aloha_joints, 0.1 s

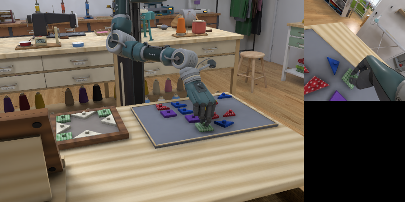R joints 15 24 -6 76 9 -55 29, 585 -339 37, 2 2 -100, 92 -40 1, 1, tips 15 34 125, 16 56 126, 6 43 68, -10 40 60, -21 40 55. Torso joints 826. Base. Camera 1031 -1111 458, -62 70 -36, 76 66 -2
[0.257, 0.425, -0.108, 1.335, 0.157, -0.965, 0.501, 0.01, 0.015, 0.034, 0.125, 0.016, 0.056, 0.126, 0.006, 0.043, 0.068, -0.010, 0.040, 0.060, -0.021, 0.040, 0.055, 0.826, 0.000, 0.000, 0.000]

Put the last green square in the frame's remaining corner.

[0.230, 0.462, -0.088, 1.396, 0.197, -0.992, 0.481, 0.00, 0.017, 0.053, 0.119, 0.019, 0.038, 0.120, 0.006, 0.043, 0.066, -0.010, 0.041, 0.058, -0.020, 0.041, 0.054, 0.827, 0.000, 0.000, 0.000]
